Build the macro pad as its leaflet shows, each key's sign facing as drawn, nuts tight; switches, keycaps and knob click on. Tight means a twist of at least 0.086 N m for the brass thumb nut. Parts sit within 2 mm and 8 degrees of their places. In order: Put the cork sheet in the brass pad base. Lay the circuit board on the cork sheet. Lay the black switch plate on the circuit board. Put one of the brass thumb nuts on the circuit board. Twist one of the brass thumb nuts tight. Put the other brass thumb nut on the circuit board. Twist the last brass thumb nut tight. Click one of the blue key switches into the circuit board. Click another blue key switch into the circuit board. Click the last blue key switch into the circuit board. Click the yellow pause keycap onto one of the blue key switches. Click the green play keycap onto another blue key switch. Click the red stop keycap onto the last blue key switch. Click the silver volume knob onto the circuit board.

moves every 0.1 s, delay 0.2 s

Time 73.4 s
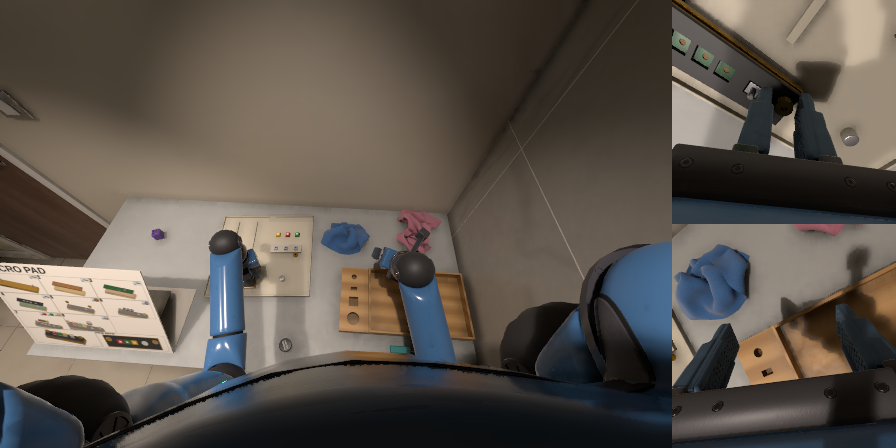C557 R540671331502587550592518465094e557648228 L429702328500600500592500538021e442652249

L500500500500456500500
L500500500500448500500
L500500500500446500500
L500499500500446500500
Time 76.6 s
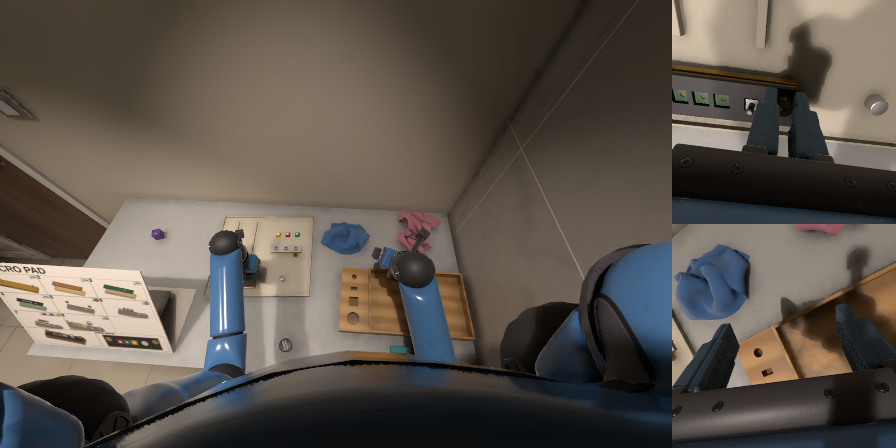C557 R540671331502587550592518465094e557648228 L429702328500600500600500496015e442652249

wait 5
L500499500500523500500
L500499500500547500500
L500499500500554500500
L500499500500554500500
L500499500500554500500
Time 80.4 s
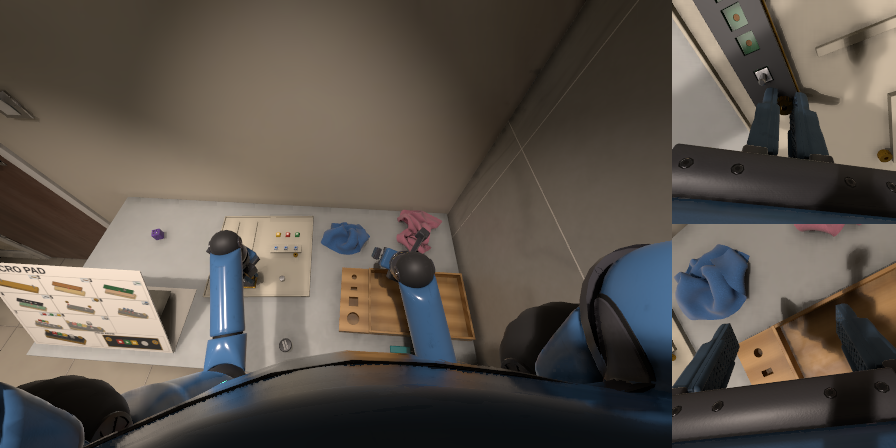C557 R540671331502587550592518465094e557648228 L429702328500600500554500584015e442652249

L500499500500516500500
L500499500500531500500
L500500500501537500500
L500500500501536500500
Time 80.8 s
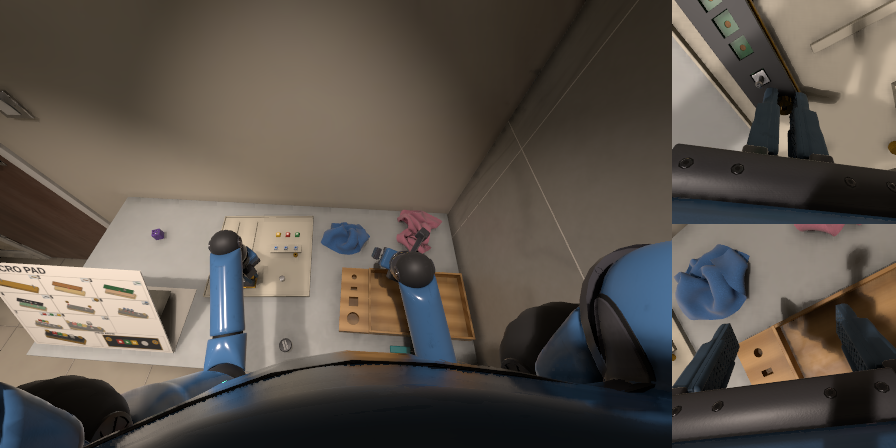C557 R540671331502587550592518465094e557648228 L429701328500600500572500569015e442652250

L500500500500523500500
hold
hold
hold
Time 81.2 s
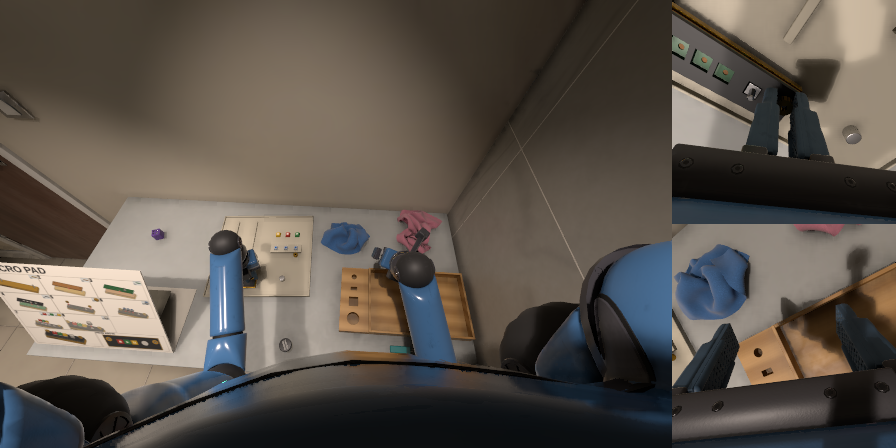C557 R540671331502587550592518465094e557648229 L429702328500600500591500540015e442652250

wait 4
L500501500500502500510
L500501500500504500506
hold
L500501500500497500500
L500501500500477500500
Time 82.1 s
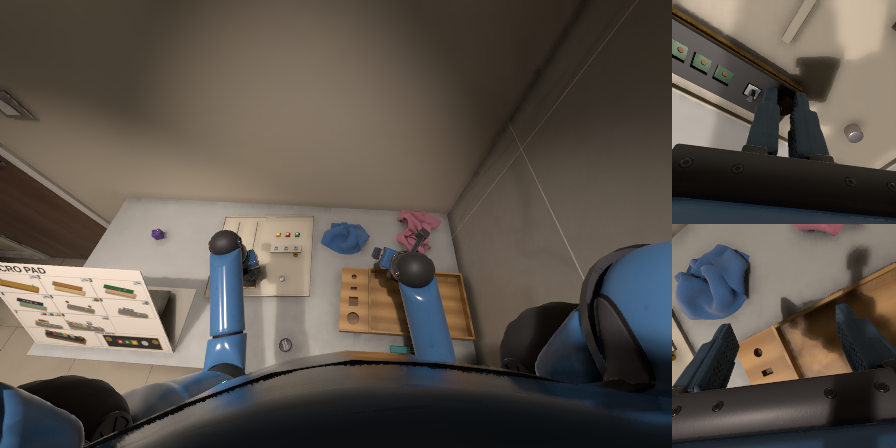C557 R540671331502587550592518465094e557648229 L429702328500600500593500538015e442652250

L500500500500456500500
L500499499500448500500
L500499499500446500500
L500500500500446500500
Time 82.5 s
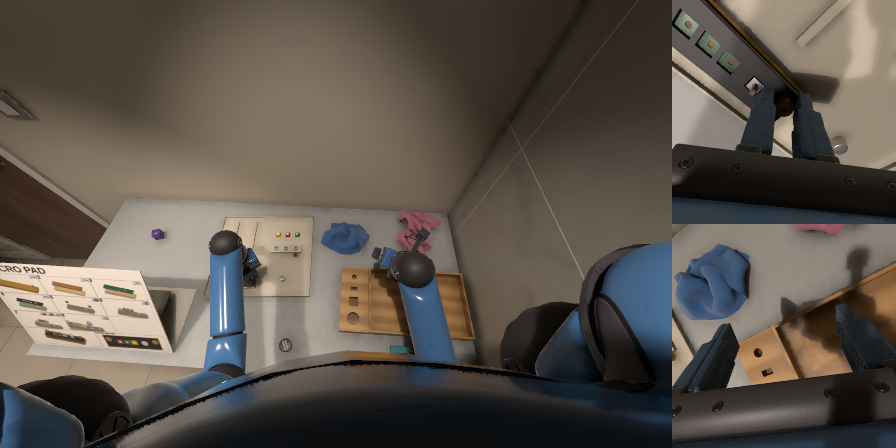C557 R540671330502587550592518465094e557648228 L429702328500600500567500574021e442652249

L500500500500446500500
L500500500500446500500
L500500500500446500500
L500500500500446500500
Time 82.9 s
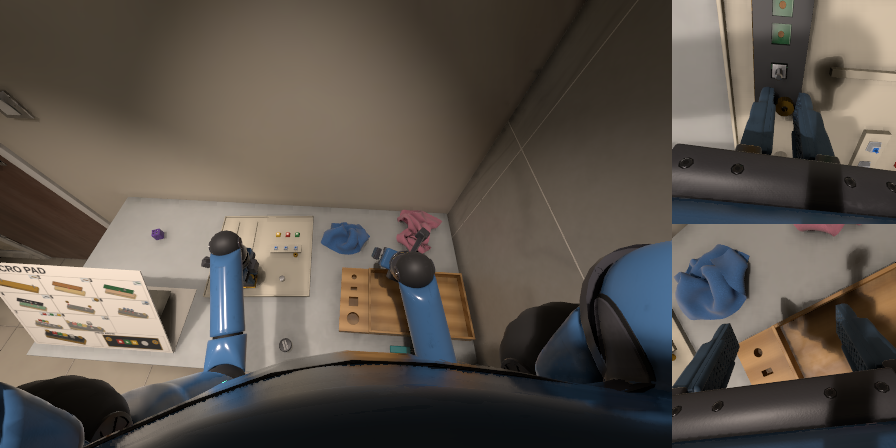C557 R540671331502587550592518465094e557648228 L429702328500600500490500599021e442652249

L500500500500446499488
L500499500500446499500
L500499500499450500500
L500500500499469500500
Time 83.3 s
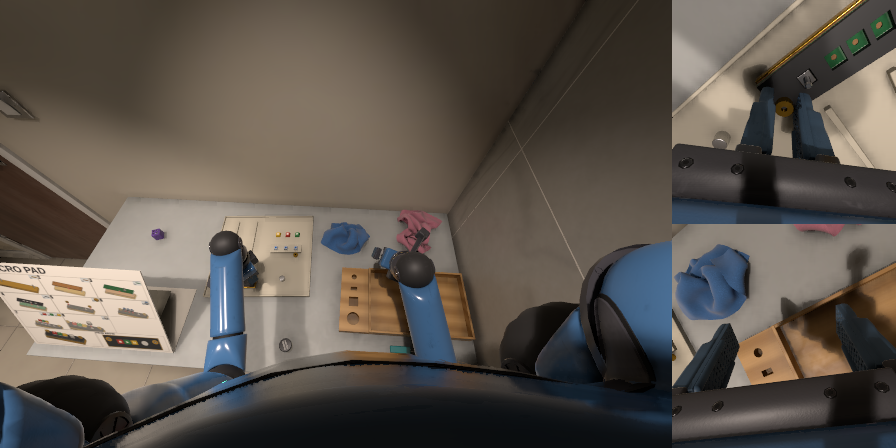C557 R540671331502587550592518465094e557648228 L429702328500600501426500567021e442652249

L500500500500489500500
hold
hold
hold
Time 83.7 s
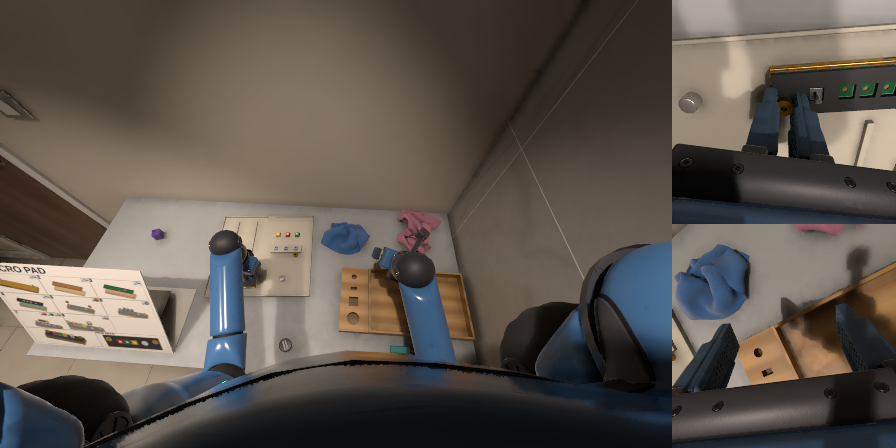C557 R540671331502587550592518465094e557648228 L429702328500600500403500524015e442652249

hold
L500500500500517500500
L500500500500533500500
L500500500500538500504
L500500500500539500500
L500500500500538500500
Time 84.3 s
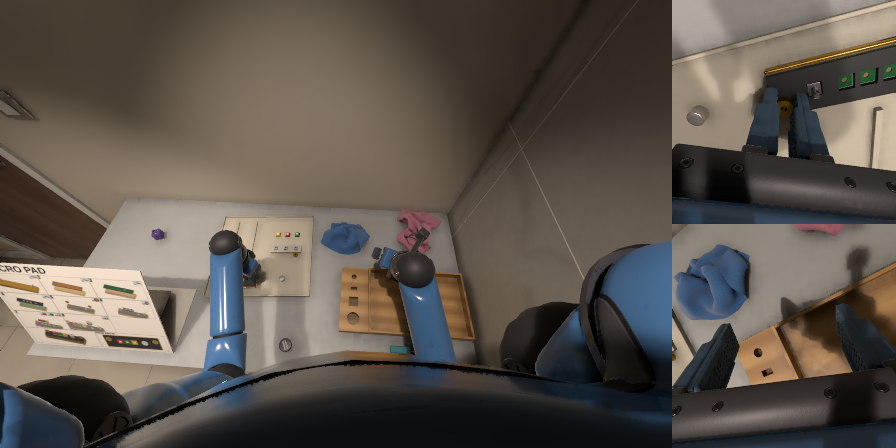C557 R540671331502587550592518465094e557648228 L429702328500600500416500554015e442652250

L500500500500539500500
L500500500500539500500
L501500500500536500500
L501500500500522500500
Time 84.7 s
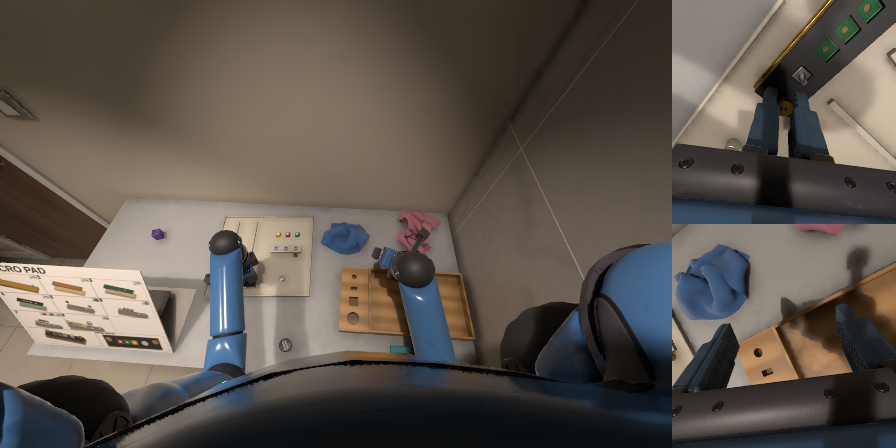C557 R540671331502587550592518465094e557648228 L429702328500600500460500592015e442652250

L500500499500507500500
hold
L500500500500500500500
L500500500500503500500
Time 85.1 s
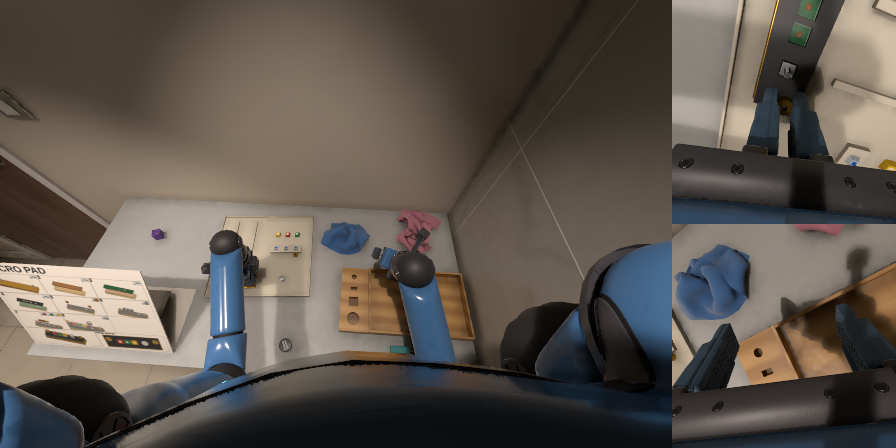C557 R540671331502587550592518465094e557648228 L429702328500600500487500599015e442652250

L500500500500516500500
L500500500500531500500
L500500500500537500500
L500500500500538500500
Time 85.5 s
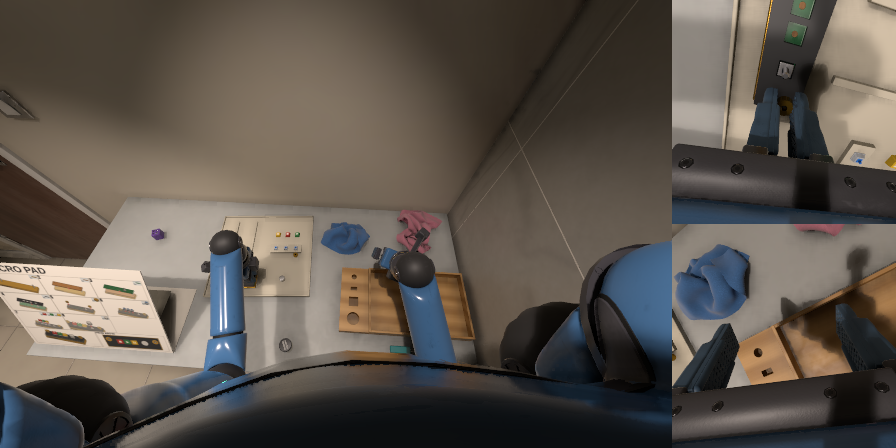C557 R540671331502587550592518465094e557648229 L429702328500600500504500600015e442652250

L500500500501539500500
L500499500501539500500
L500499500500539500500
L500500500500535500500
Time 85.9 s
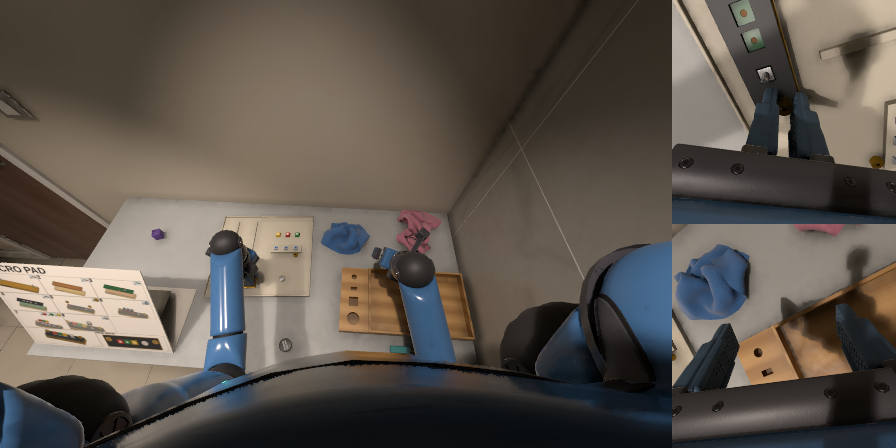C557 R540671331502587550592518465094e557648228 L429702328500600500559500581015e442652249

L500500500500522500500
hold
hold
hold
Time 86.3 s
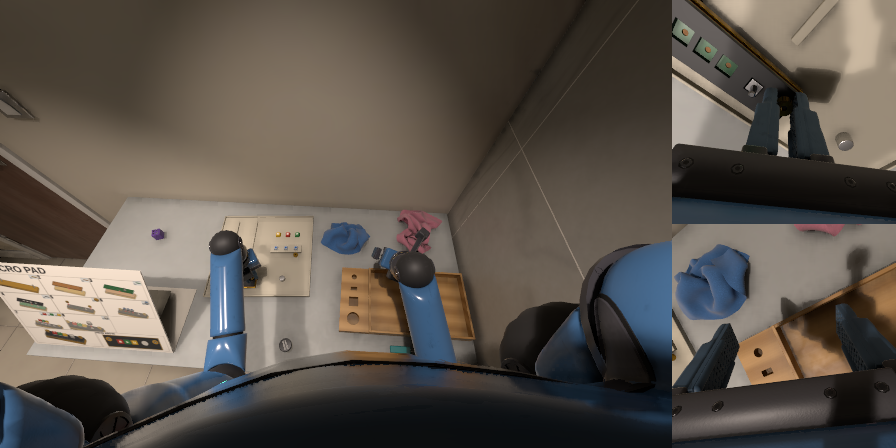C557 R540671331502587550592518465094e557648228 L429702328500600500586500551015e442652249

L500500500500508500510
L500500500500515500506
L500500500500511500500
L500500500500500500500
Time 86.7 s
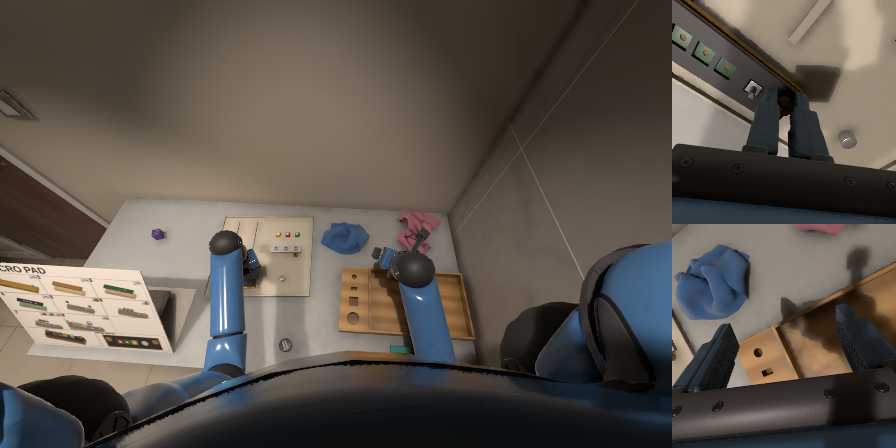C557 R540671331502587550592518465094e557648228 L429702328500600500590500543015e442652249

L500499500500477500500
L500499500500456500500
L500500500500448500500
L500500500500446500500
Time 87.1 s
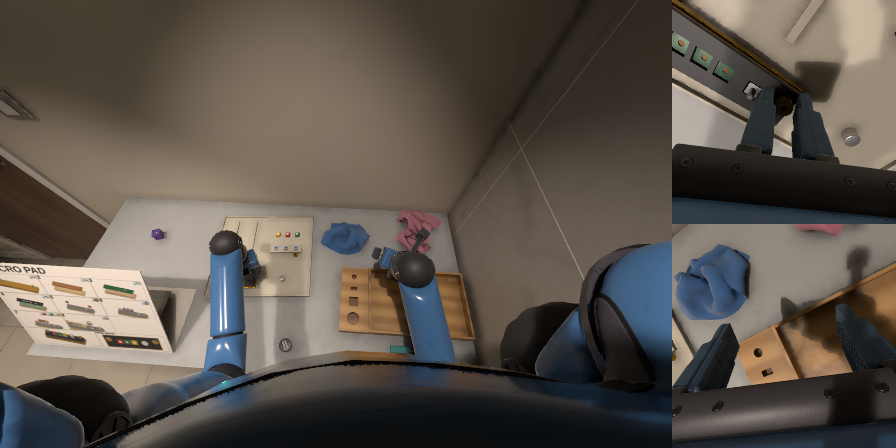C557 R540671331502587550592518465094e557648228 L429702328500600500581500559021e442652249

L500500500500446500500
L500500500500446500500
L500500500500446500500
L500500500500446500500
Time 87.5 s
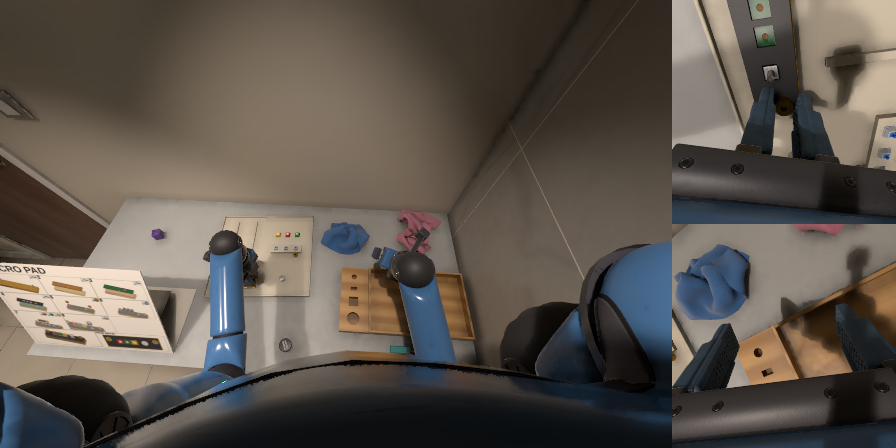C557 R540671331502587550592518465094e557648228 L429702328500600500511500599021e442652249

L500499500500446500500
L500499499500446500489
L500500499500446500500
L500500500500450499500
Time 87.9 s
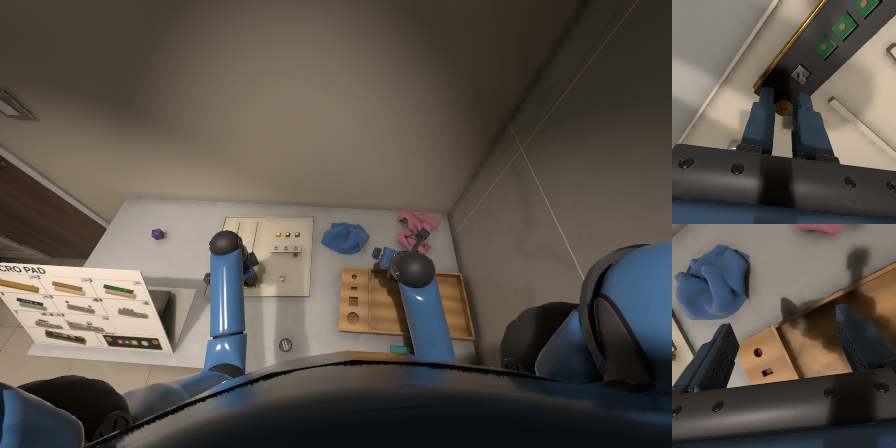C557 R540671331502587550592518465094e557648228 L429702328500600500433500575021e442652249

L500500500500469499500
L500500500500489500500
hold
L500500500500500500495
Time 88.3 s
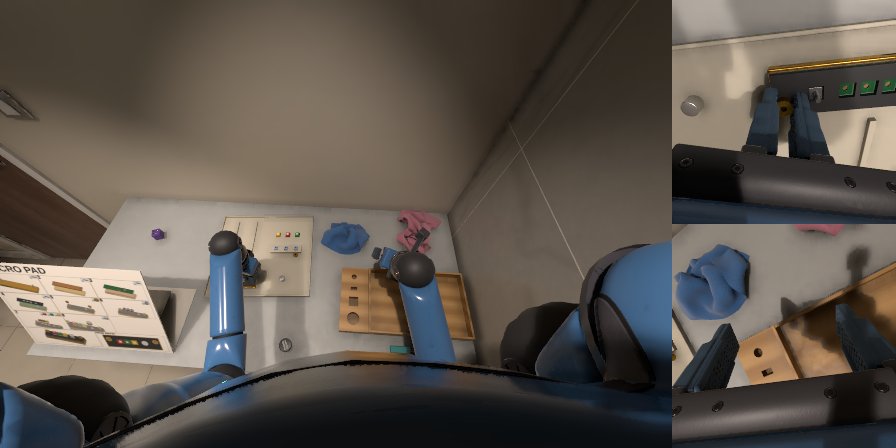C557 R540671331502587550592518465094e557648228 L429702328501600500403500525015e442652249

L500500500500500500504
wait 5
L500500500500517500500
L500500500500534500500
L500500500500538500500
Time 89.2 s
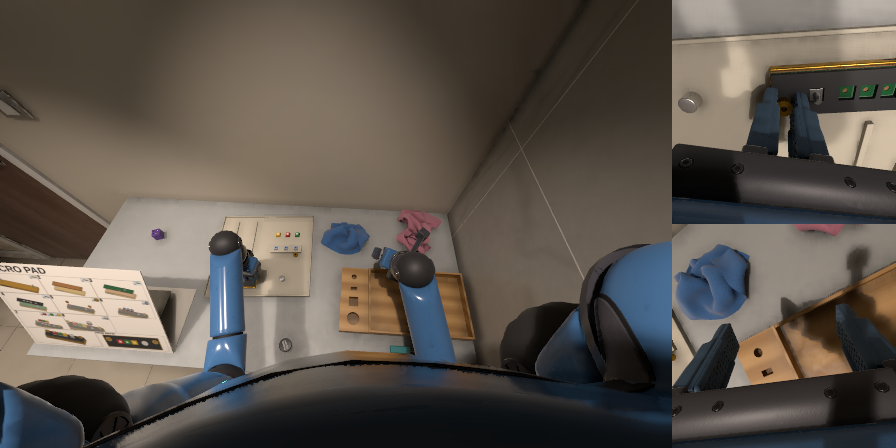C557 R540671331502587550592518465094e557648228 L429702328500600500406500534015e442652249

L500500500500538500500
L500500500500538500500
L500500500500538500500
L500500500500539500500
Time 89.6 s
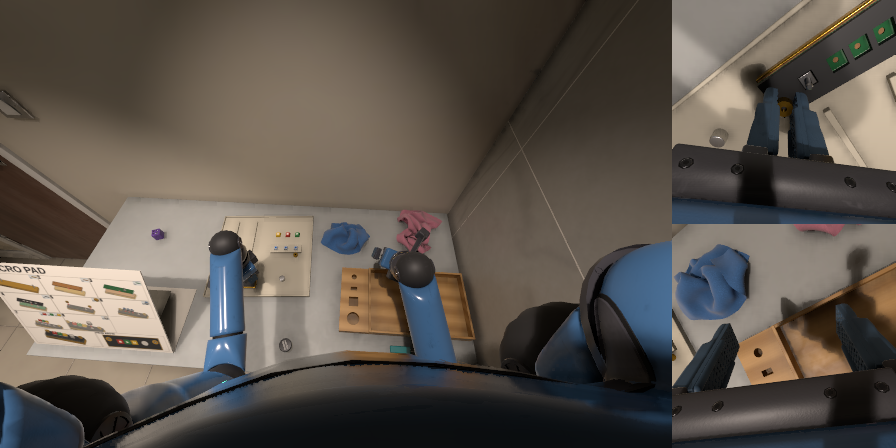C557 R540671331502587550592518465094e557648228 L429702328500600500435500576015e442652249

L500499500500537500500
L500499500500522500500
L500499500500507500500
hold
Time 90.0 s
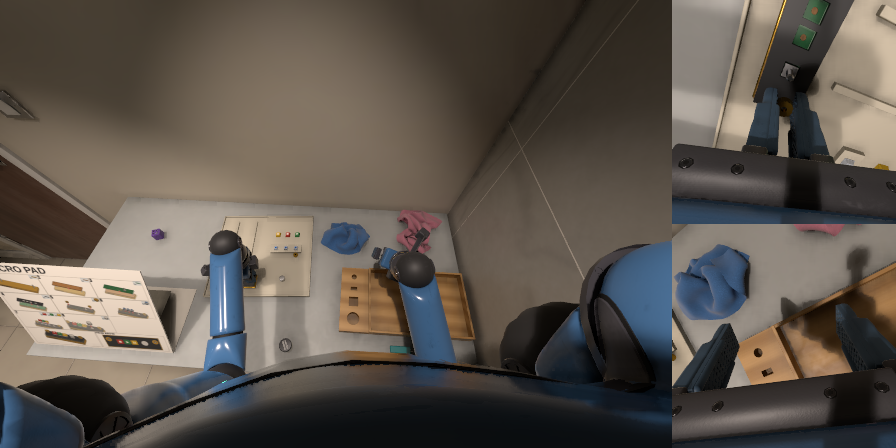C557 R540671330502587550592518465094e557648228 L429702328500600500485500599015e442652250

hold
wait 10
L500499500501504500500
L500499500501510500500
L500499500500513500500
